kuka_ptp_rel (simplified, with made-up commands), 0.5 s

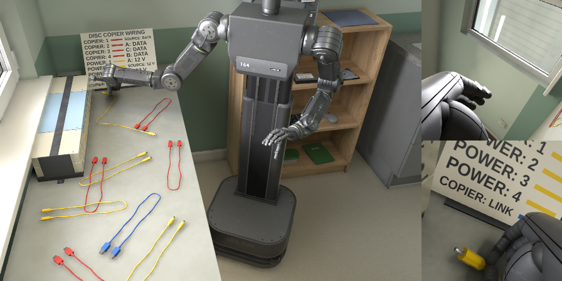R joints -2 31 80 63 -28 -76 88, 37 -762 813, 7 -21 -98, -94 -33 0, 0, tips 11 32 91, 16 42 92, 6 38 52, -9 36 47, -18 35 43. L joints -44 9 -6 128 -52 22 41, 337 104 936, 82 -28 -49, -37 40 -84, 81, tips 13 10 103, 18 -89 104, 3 -90 105, -11 -90 102, -24 -88 86. Torso joints 786. Base. Camera 1383 248 1783, -74 -26 -62, -34 94 1

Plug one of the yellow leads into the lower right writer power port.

R: PTP_REL {A1 0.40, A2 -0.13, A3 0.27, A4 -1.17, A5 -0.76, A6 0.68, A7 0.21}
R: GRIP(11.3)
R: SET_thumb({thumb_x -1.8, thumb_y -20.0, thumb_z 5.7})
R: SET_index({index_x -4.0, index_y 24.4, index_z 5.5})
R: SET_middle({middle_x 0.0, middle_y -1.5, middle_z 7.2})
R: SET_ring({ring_x 0.1, ring_y -2.1, ring_z 7.5})
R: SET_little({little_x 0.4, little_y -1.0, little_z 4.0})
